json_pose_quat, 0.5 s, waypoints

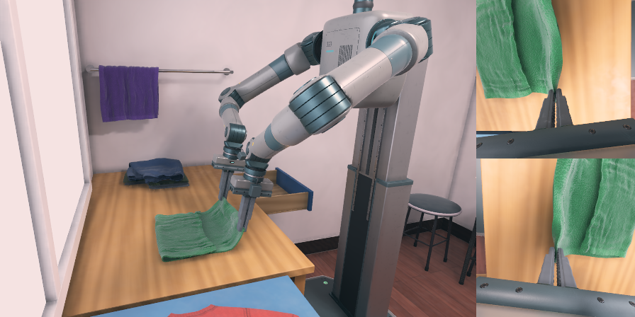R 495 -140 835, 18 0 -98, 98 -1 18, 6. L 500 109 834, 19 0 -98, -98 1 -19, 4. Base. Camera 811 975 1335, -31 -91 -28, -95 31 3
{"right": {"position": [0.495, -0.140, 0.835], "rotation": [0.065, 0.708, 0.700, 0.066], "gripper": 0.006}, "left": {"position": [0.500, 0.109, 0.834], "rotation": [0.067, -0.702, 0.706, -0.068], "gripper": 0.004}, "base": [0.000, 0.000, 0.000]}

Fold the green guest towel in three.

{"right": {"position": [0.555, -0.140, 0.874], "rotation": [0.032, 0.711, 0.702, 0.034], "gripper": 0.007}, "left": {"position": [0.560, 0.109, 0.874], "rotation": [0.035, -0.704, 0.709, -0.035], "gripper": 0.002}}
